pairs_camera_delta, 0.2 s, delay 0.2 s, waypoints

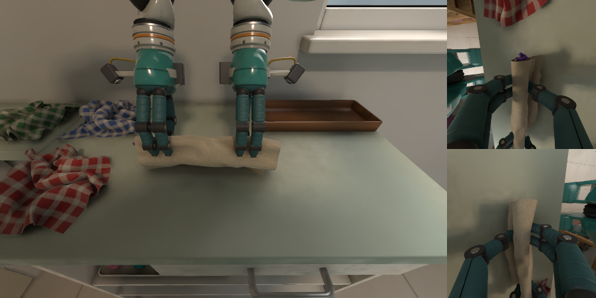R 39 -7 298, 0 96 29, -1 29 -96, 19, tips 0 -19 145, 12 19 147, -12 17 146. L -106 -7 299, -1 96 27, 1 -27 96, 11, tips 0 14 144, 12 -15 146, -12 -14 146. Base. Head 0 42. Camera 1050, 0 -74 -67

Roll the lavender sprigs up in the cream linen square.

R: position x=+0 y=+28 z=-9 rotation rx=-7.5 ry=+0.0 rz=+0.0 grip=-15 thumb thumb_x=+0 thumb_y=+5 thumb_z=-1 index index_x=+0 index_y=-5 index_z=-2 middle middle_x=+0 middle_y=-2 middle_z=+0 | L: position x=+0 y=+28 z=-9 rotation rx=-7.0 ry=+0.0 rz=+0.0 grip=-11 thumb thumb_x=+0 thumb_y=-2 thumb_z=-1 index index_x=+0 index_y=+0 index_z=+0 middle middle_x=+0 middle_y=+2 middle_z=-1 | base forward=+0 left=+0 turn_left=+0.0
